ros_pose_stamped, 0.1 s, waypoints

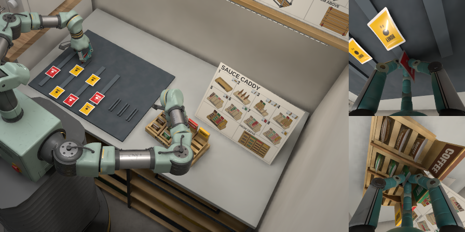R 547 -330 96, 24 -5 -97, 95 -18 24, 8, tips 0 -13 146, 9 6 145, -9 7 145. L 595 269 39, 1 -17 -99, -7 98 -17, 0, tips 0 11 145, 5 -4 143, -5 -4 143. Base. Camera -289 -754 1575, 48 26 -84, 58 -81 9
right_pose: {position: {x: 0.5474, y: -0.3303, z: 0.0961}, orientation: {x: 0.766, y: 0.631, z: 0.078, w: 0.096}}
right_gripper: {position: 0.0078}
right_thumb: {thumb_x: 0.0000, thumb_y: -0.0128, thumb_z: 0.1460}
right_index: {index_x: 0.0093, index_y: 0.0061, index_z: 0.1451}
right_middle: {middle_x: -0.0092, middle_y: 0.0072, middle_z: 0.1455}
left_pose: {position: {x: 0.5953, y: 0.2695, z: 0.0391}, orientation: {x: -0.036, y: 0.996, z: -0.086, w: 0.003}}
left_gripper: {position: 0.0000}
left_thumb: {thumb_x: 0.0000, thumb_y: 0.0112, thumb_z: 0.1446}
left_index: {index_x: 0.0053, index_y: -0.0036, index_z: 0.1430}
left_middle: {middle_x: -0.0053, middle_y: -0.0035, middle_z: 0.1434}
base: {forward: 0.0000, left: 0.0000, turn_left: 0.000}

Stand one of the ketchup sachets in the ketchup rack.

right_pose: {position: {x: 0.5463, y: -0.3313, z: 0.0999}, orientation: {x: 0.768, y: 0.621, z: 0.100, w: 0.116}}
right_gripper: {position: 0.0126}
right_thumb: {thumb_x: 0.0000, thumb_y: -0.0158, thumb_z: 0.1460}
right_index: {index_x: 0.0123, index_y: 0.0081, index_z: 0.1451}
right_middle: {middle_x: -0.0122, middle_y: 0.0082, middle_z: 0.1455}
left_pose: {position: {x: 0.5956, y: 0.2684, z: 0.0394}, orientation: {x: -0.036, y: 0.996, z: -0.087, w: 0.003}}
left_gripper: {position: 0.0118}
left_thumb: {thumb_x: 0.0000, thumb_y: -0.0069, thumb_z: 0.1334}
left_index: {index_x: -0.0151, index_y: 0.0085, index_z: 0.1266}
left_middle: {middle_x: 0.0151, middle_y: 0.0085, middle_z: 0.1269}
base: {forward: -0.0001, left: -0.0006, turn_left: 0.000}
